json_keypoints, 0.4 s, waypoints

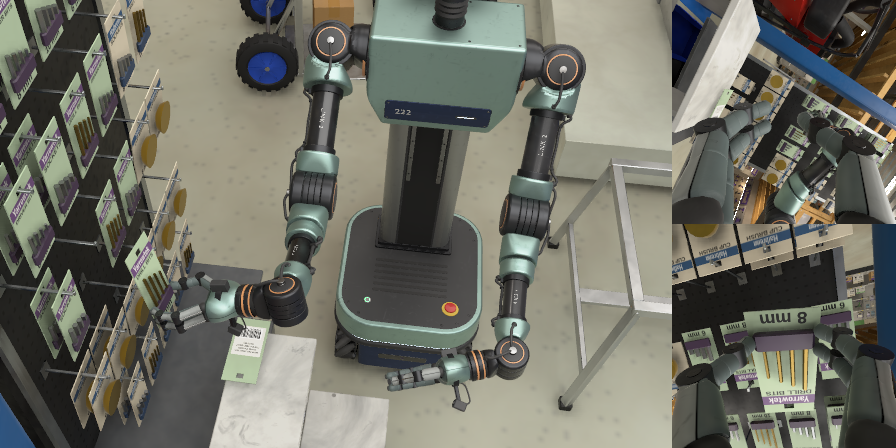R 640 -470 560, -6 -96 -26, 98 -10 15, 62, tips 0 -40 145, 12 39 147, -12 40 146. L 651 -33 383, 28 -95 -11, 47 4 88, 28, tips 0 23 145, 12 -21 147, -12 -22 146. Camera 1422 -76 1741, -65 -7 -76, -13 99 2
{"right": {"points": [646.8, -354.4, 591.2, 599.7, -466.1, 554.2, 680.3, -474.1, 566.2], "thumb": [0.0, -39.5, 145.2], "index": [11.5, 39.3, 146.6], "middle": [-11.5, 39.7, 146.4]}, "left": {"points": [617.0, 80.8, 396.4, 662.1, -32.6, 404.3, 640.0, -34.4, 362.2], "thumb": [0.0, 23.2, 145.2], "index": [11.5, -21.5, 146.5], "middle": [-11.5, -21.5, 146.3]}}

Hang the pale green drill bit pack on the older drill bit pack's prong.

{"right": {"points": [619.5, -432.6, 563.4, 586.9, -553.0, 564.2, 654.8, -552.2, 564.4], "thumb": [0.0, -28.0, 143.5], "index": [11.5, 29.8, 145.6], "middle": [-11.5, 30.1, 145.4]}, "left": {"points": [616.1, 83.8, 387.0, 651.5, -33.2, 393.8, 646.7, -27.3, 345.8], "thumb": [0.0, 23.0, 145.1], "index": [11.5, -22.1, 146.0], "middle": [-11.5, -21.6, 146.2]}}
